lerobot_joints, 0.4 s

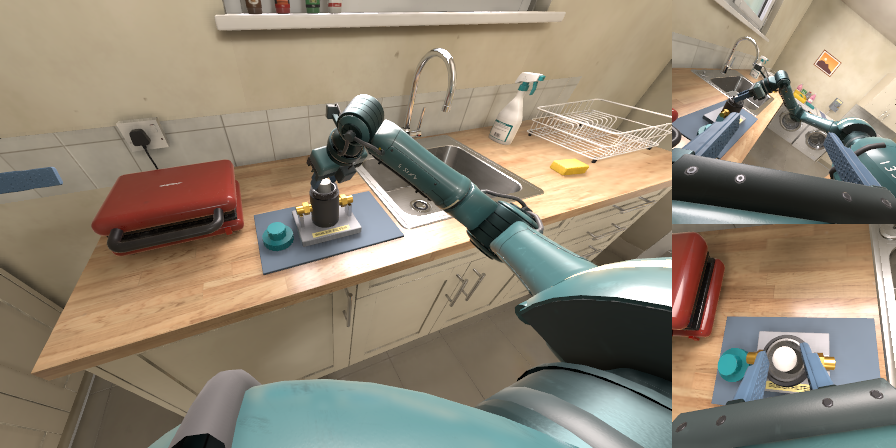R joints 58 36 -41 103 -132 91 31, 577 -188 150, 55 13 -82, 22 -98 -1, 41. L joints 35 30 12 114 -65 88 -7, 399 183 335, 11 -99 -7, -92 -13 37, 110. Torso joints 436. Camera 107 -31 460, 69 -27 -67, -37 -93 0
{"right_j1.pos": 57.6, "right_j2.pos": 36.1, "right_j3.pos": -41.4, "right_j4.pos": 102.6, "right_j5.pos": -132.1, "right_j6.pos": 91.3, "right_j7.pos": 30.9, "right_grip.pos": 38, "left_j1.pos": 34.8, "left_j2.pos": 30.5, "left_j3.pos": 12.3, "left_j4.pos": 113.7, "left_j5.pos": -64.8, "left_j6.pos": 88.4, "left_j7.pos": -6.8, "left_grip.pos": 100, "t1.pos": 436.2}

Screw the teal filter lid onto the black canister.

{"right_j1.pos": 59.6, "right_j2.pos": 35.0, "right_j3.pos": -41.4, "right_j4.pos": 102.3, "right_j5.pos": -131.6, "right_j6.pos": 93.2, "right_j7.pos": 31.4, "right_grip.pos": 38, "left_j1.pos": 34.8, "left_j2.pos": 30.5, "left_j3.pos": 12.3, "left_j4.pos": 113.7, "left_j5.pos": -64.8, "left_j6.pos": 88.5, "left_j7.pos": -6.8, "left_grip.pos": 100, "t1.pos": 436.3}
